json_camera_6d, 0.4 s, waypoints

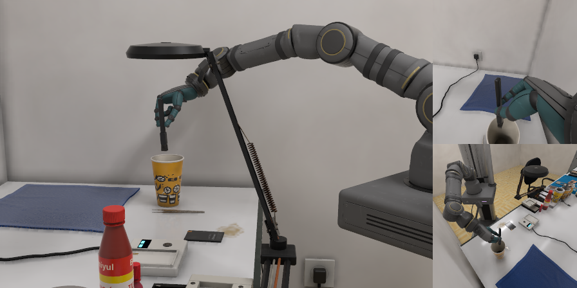R -127 -52 1306, -22 87 -43, -94 -7 33, 1, tips 13 29 105, 13 49 106, 5 37 54. Camera 1179, 0 -98 -21
{"arm": {"position": [-0.127, -0.052, 1.306], "rotation": [-0.264, -0.480, -0.837, -0.940, -0.066, 0.335], "gripper": 0.001, "thumb": [0.013, 0.029, 0.105], "index": [0.013, 0.049, 0.106], "middle": [0.005, 0.037, 0.054]}}

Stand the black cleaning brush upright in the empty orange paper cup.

{"arm": {"position": [-0.125, -0.018, 1.312], "rotation": [-0.264, -0.480, -0.837, -0.940, -0.066, 0.335], "gripper": 0.000, "thumb": [0.014, 0.036, 0.103], "index": [0.014, 0.041, 0.104], "middle": [0.005, 0.037, 0.055]}}
